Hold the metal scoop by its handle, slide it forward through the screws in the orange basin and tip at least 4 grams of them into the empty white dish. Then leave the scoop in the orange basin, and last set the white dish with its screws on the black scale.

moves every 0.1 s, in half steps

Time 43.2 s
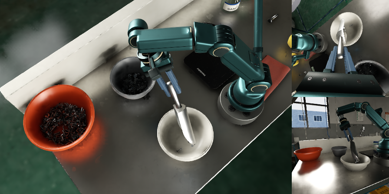C565 R519693341540587471409538487020

R520504512515574468500
R524504512519582462500
R529502511521582456500
R532502508522582450500
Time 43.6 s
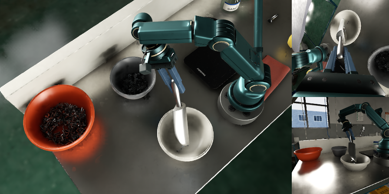C565 R523694343542582460423555532020

R536502504522578444500
R540506499523576439500
R540510496521570436500
R533516494519566437500
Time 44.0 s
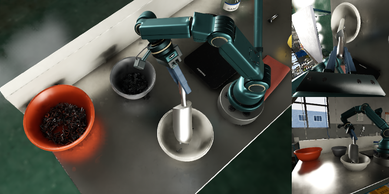C565 R529695343548572450465568565020

R523520494514556446500
R512524496508546458500
R500524497505534474500
R495520497502526483500
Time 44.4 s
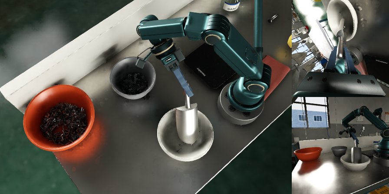C565 R532699342550562440503568573020

R491514495504522492500
R491508495503520498500
R489506493504518502500
R489506493505516503500
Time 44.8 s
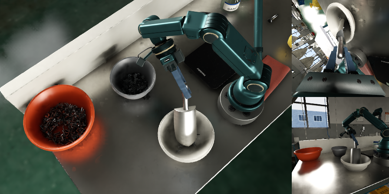C565 R530700341545560434514568572020

R491506492507514502500
R492506493507510499500
R496506498506504495500
R500506500505498491500
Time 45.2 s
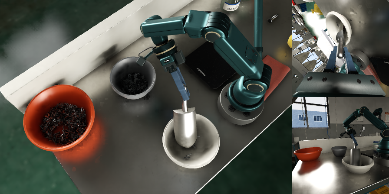C565 R529701340541561432519567572020

R502508503504494489500
R507508505506490488500
R505506506504488489500
R509504508505486491500
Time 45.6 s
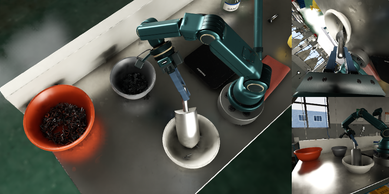C565 R530701341548558434521566572021

R509496511503478498500
R511486514500470510500
R511472517491462535500
R510460515483456556500
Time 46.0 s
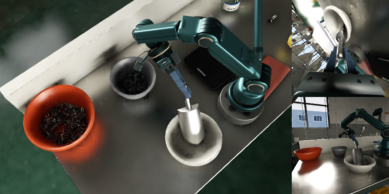C565 R531700343554560441507566574020

R504456515477452571500
R500460513478446576500
R494470512478440573500
R489478511481432566500
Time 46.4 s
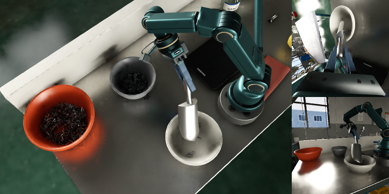C565 R531693345543574448459567562020

R481486512483428556500
R479492512486430547500
R479496509489442534500
R485498507493458523500
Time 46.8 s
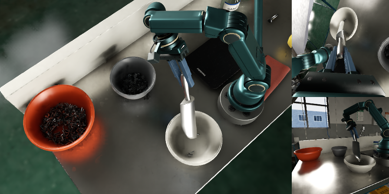C565 R528692347539582457423554534020

hold
R496500501498490507500
hold
hold
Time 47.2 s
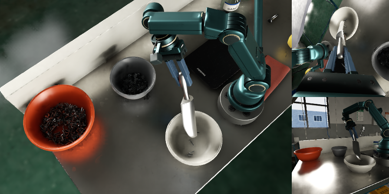C565 R527692347538583460417550525020

hold
hold
hold
hold
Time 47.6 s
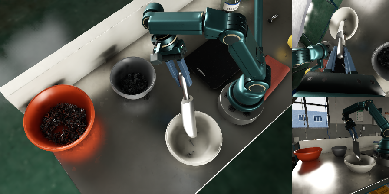C565 R527692347538583460417550525020

hold
hold
hold
hold
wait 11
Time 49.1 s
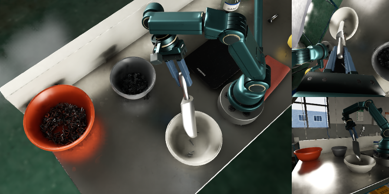C565 R527692347538583460417550525020

hold
hold
hold
hold
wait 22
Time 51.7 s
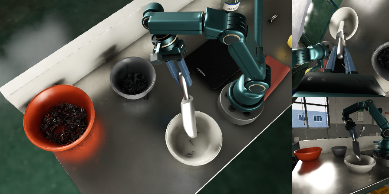C565 R527692347538583460417550525020

hold
hold
hold
hold
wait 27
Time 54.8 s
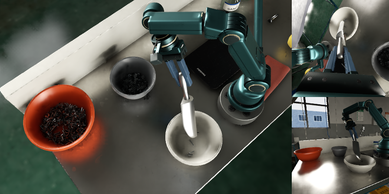C565 R527692347538583460417550525020

hold
hold
hold
hold
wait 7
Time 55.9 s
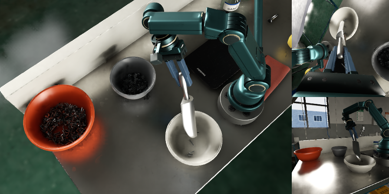C565 R527692347538583460417550525020

R497500500494494502500
R492502499487486510500
R483506498475474520500
R476510496465460533500
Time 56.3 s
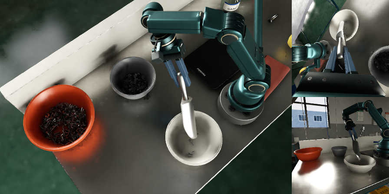C565 R526692347537582457412546513020

R469512496455448543500
R466512496449442552500
R465512497449438558500
R465508497448438563500
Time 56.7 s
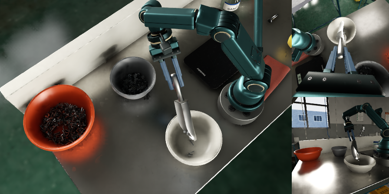C565 R520694346529579446405518474020

R466504496449440565500
R469498493448444566500
R471492492449448568500
R473488491447454569500
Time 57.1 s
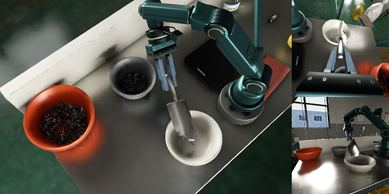C565 R515694345521570432420472447020

R470484488446460570500
R468480485446468570500
R461478482443482567500
R452476484441496561500
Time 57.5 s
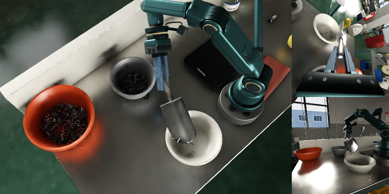C565 R510691343509553415448430451020

R440476486441514548500
R427478491443530537500
R410482499453542524500
R399488508464548513500
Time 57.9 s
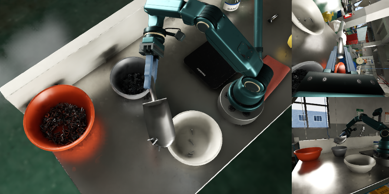C565 R498688342486525404460410483020

R390494515478550504500
R385500522488550497500
R381504527493552495500
R381506530498552494500
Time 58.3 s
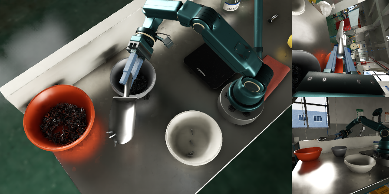C565 R479688345459519410457410501020

R382508531499550496500
R383508533499550496500
R386512536502550496500
R387516537503550495500
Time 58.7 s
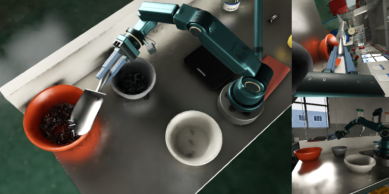C565 R461690351437520425457411512020

R394530540507550489500
R403544538510550484500
R425558534516544478500
R446566525520534474500
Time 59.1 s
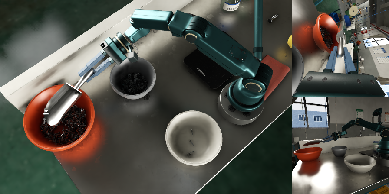C565 R446697357422531445453414518020

R467564513526520475500
R481558502528510478500
R491548495526502482500
R494540489522500486500
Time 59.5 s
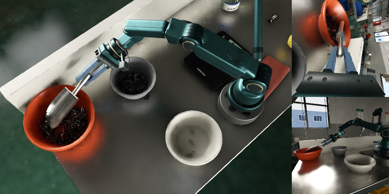C565 R443706357424548456443419509020

R496530488517500489500
R497522487512500493500
R498512491
hold
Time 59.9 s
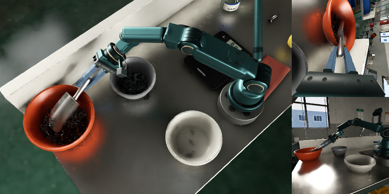C565 R442710356426554460439421503020

hold
hold
hold
R500500500500500500518
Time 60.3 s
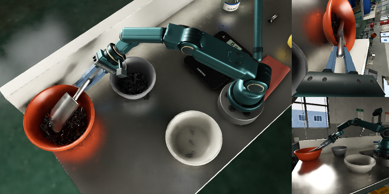C565 R442710355427555460439421503023

hold
hold
hold
hold
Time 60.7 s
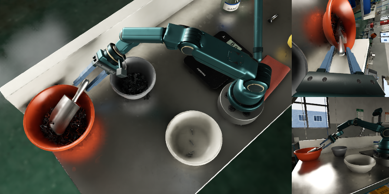C565 R442710355427555460439421503038

R505496503
R513490507
R524476514500500500503
R536464520
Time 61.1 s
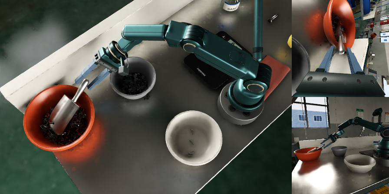C565 R445708357426555460439421503041

R536458520
R531460517
R519474511
R509486505
